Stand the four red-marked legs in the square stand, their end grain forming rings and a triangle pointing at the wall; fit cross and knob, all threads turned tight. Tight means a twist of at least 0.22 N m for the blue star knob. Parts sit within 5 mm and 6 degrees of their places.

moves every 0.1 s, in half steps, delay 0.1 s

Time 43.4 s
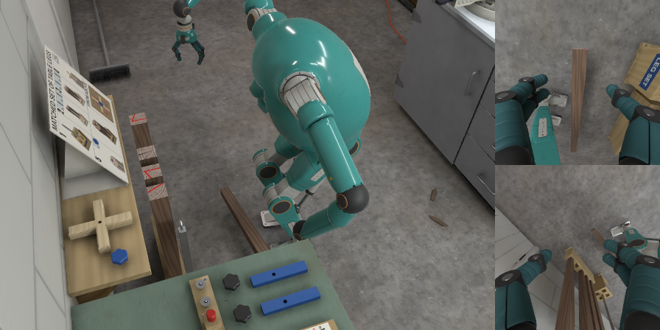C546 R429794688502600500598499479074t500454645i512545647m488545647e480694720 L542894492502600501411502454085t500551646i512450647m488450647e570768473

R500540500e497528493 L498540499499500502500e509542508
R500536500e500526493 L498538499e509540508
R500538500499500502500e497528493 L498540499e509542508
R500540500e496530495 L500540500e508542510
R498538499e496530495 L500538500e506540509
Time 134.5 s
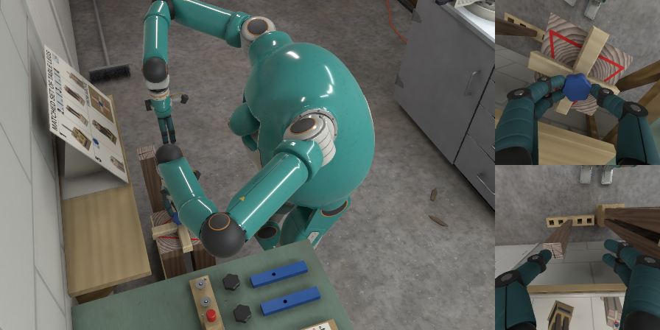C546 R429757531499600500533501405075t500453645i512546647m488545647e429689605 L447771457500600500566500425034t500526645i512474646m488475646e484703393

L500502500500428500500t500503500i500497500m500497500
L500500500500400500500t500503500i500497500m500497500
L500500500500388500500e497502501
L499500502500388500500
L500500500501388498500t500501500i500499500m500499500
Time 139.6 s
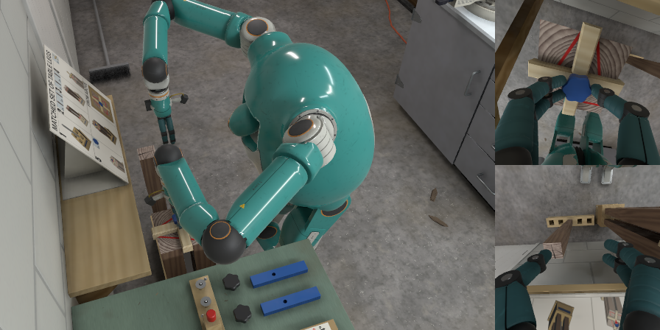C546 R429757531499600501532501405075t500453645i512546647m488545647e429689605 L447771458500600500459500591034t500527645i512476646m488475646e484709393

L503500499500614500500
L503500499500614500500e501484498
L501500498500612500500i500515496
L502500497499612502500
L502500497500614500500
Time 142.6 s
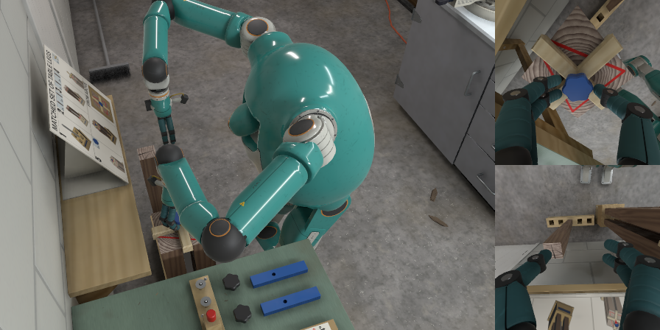C546 R429757531499600500533501405075t500453645i512546647m488545647e429689605 L447771458500600500539500592045t500532645i512469647m488470647e484708393

R500500500 L500500500500386500500
L500500500501388498500
L500500500501388498500
L500500500500388500500
L500500500500388500500e502504501
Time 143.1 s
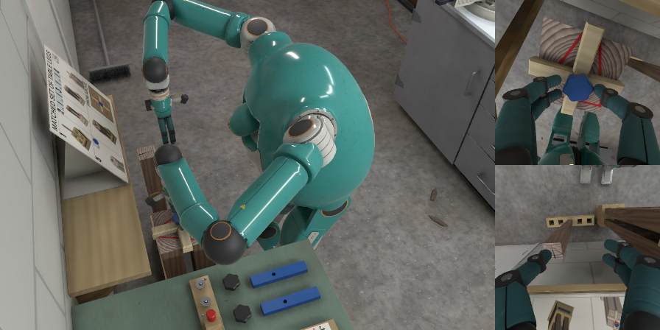C546 R429757531499600500532501405075t500453645i512546647m488545647e429689605 L447771458501600500437500578046t500532645i512469647m488470647e485710393

L500500500500388500500
L500500500500388500500
L502502501500386500500
L500500500500386500500
L500500500500386500500
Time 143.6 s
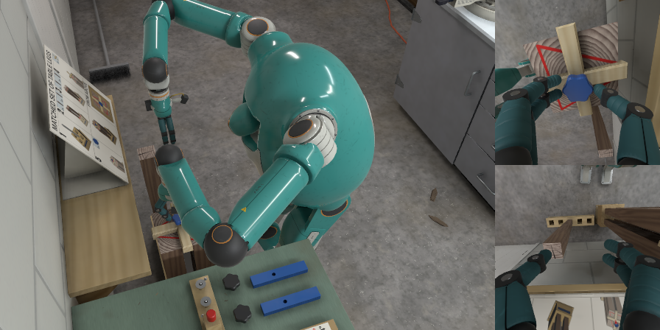C546 R429757531499600501533501405075t500453645i512546647m488545647e429689605 L447771458500600500401500483046t500532645i512469647m488470647e485712393

L500500500500388500500e500506500
L500500500501388498500
L500500500501388498500
L500500500500386500500
L500500500500394500500
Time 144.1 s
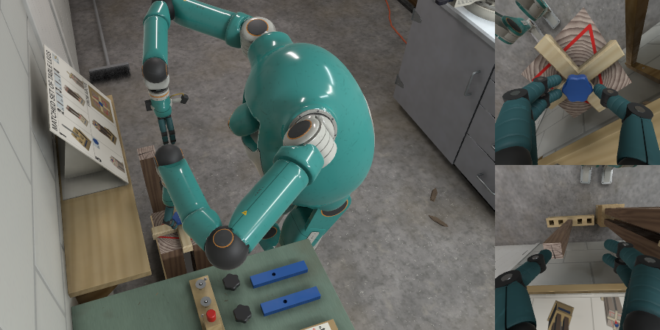C546 R429757531499600500532501405075t500453645i512546647m488545647e429689605 L447771458500600500468500405046t500532645i512469647m488470647e485715393

L500500500500436500500
L500500500500478500500
hold
hold
L500500500500502500500t500497500i500505500m500504500
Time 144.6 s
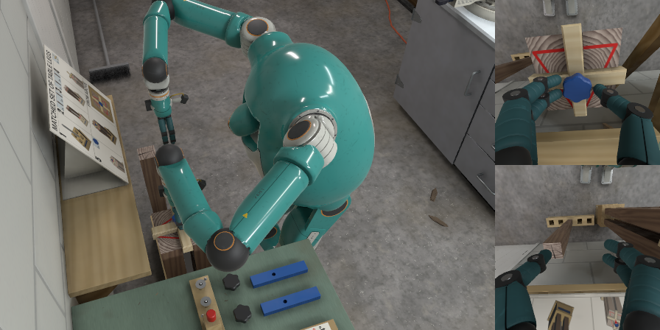C546 R429757531499600500532501405075t500453645i512546647m488545647e429689605 L447771458500600500518500402046t500532645i512469647m488470647e486717394

L500500500500506500500t500496500m500505500
L500500500500522500500t500496500i500505500m500505500
L500500500500544500500t500496500i500504500m500504500
L500500500500574500500t500495499i500505499m500504499
L500500500500598500500t500483495i500514496m500513496e498484499
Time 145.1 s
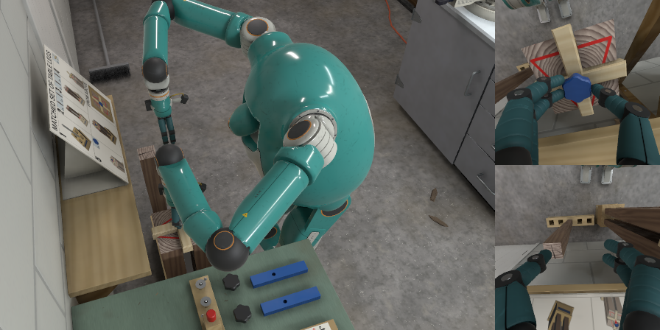C546 R429757531499600500532501405075t500453645i512546647m488545647e429689605 L447771458500600500493500400037t500528645i512474647m488474647e486717394

L500500500500610500500t500472489i500522492m500521492
L500500500500612500500t500474489i500520493m500520493
L500500500500614500500t500475490
L502500501499614502500t500477491i500518494m500519494
L502498501499614502500t500478492i500517495m500518495
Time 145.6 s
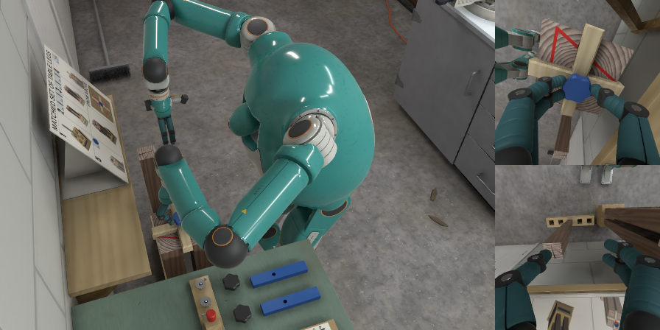C546 R429757531499600501533501405075t500453645i512546647m488545647e429689605 L447772458500600500411500455033t500526645i512476646m488475646e485714393

L502500501500614500500m500517495
L502500501500612500500t500479493i500516495e497484498
L503500499500614500500
L503500499500614500500m500516495
L503500499500614500500t500480493i500515496m500515496
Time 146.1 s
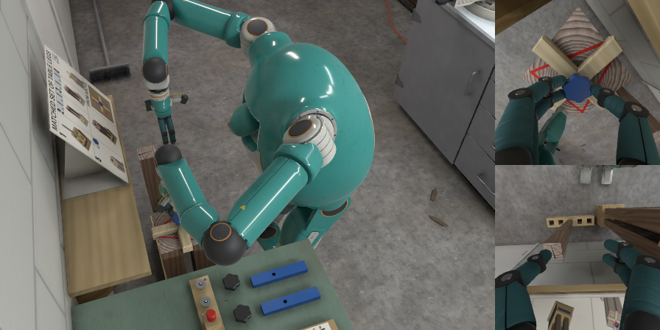C546 R429757531499600501532501405075t500453645i512546647m488545647e429689605 L447772458500600500418500558034t500527645i512476646m488476646e484710393

L503500499500612500500
L503500499500612500500
L503500499500614500500t500481494i500514496e498486499
L503500499499614502500m500514496
L503500499499612502500
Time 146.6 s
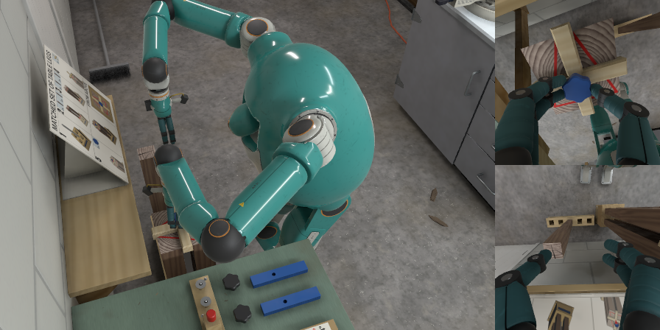C546 R429757531499600501532501405075t500453645i512546647m488545647e429689605 L447772458500600500512500599034t500527645i512476646m488476646e484708393

L501500498500612500500t500482494
L501500498500614500500
L501500498500614500500
L501500498498612499500e500486500
L501500498498612499500
